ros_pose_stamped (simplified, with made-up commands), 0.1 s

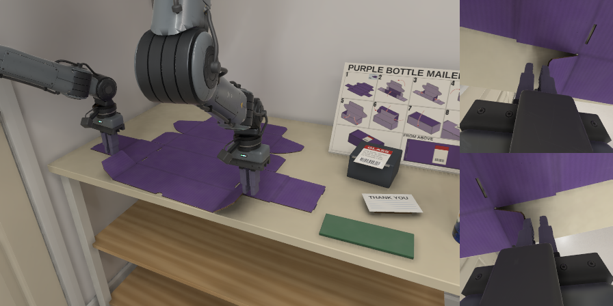R 187 -251 51, 0 -5 -100, -4 -100 5, 13. L 206 244 52, 0 5 -100, -4 -100 -5, 13. Base. Camera -510 -564 567, 78 41 -47, 45 -89 -3
right_pose: {position: {x: 0.1874, y: -0.2506, z: 0.0512}, orientation: {x: 0.999, y: -0.021, z: -0.001, w: 0.026}}
right_gripper: {position: 0.0126}
left_pose: {position: {x: 0.2061, y: 0.2442, z: 0.0519}, orientation: {x: -1.000, y: 0.019, z: 0.001, w: 0.025}}
left_gripper: {position: 0.0127}
base: {forward: 0.0000, left: 0.0000, turn_left: 0.000}

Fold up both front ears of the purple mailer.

right_pose: {position: {x: 0.1870, y: -0.2592, z: 0.0314}, orientation: {x: 1.000, y: -0.019, z: 0.000, w: 0.017}}
right_gripper: {position: 0.0142}
left_pose: {position: {x: 0.2055, y: 0.2531, z: 0.0311}, orientation: {x: -1.000, y: 0.022, z: 0.001, w: 0.016}}
left_gripper: {position: 0.0142}
base: {forward: 0.0001, left: 0.0000, turn_left: 0.000}
